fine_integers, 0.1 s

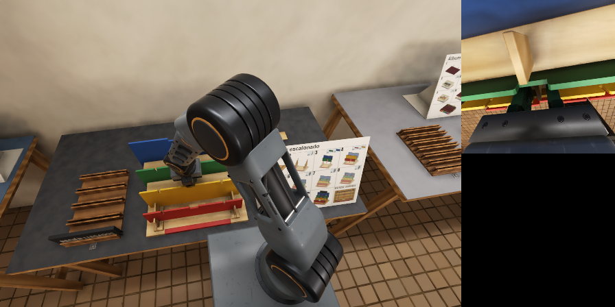R 402 240 186, 21 0 -98, 0 -100 0, 26. Base. Camera 12 155 848, 57 -10 -81, -17 -99 0
40160,24029,18625,-31235,27,-3265,2632,0,0,0

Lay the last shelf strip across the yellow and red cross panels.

40157,23990,22096,-31217,27,-3283,2632,-16,0,2
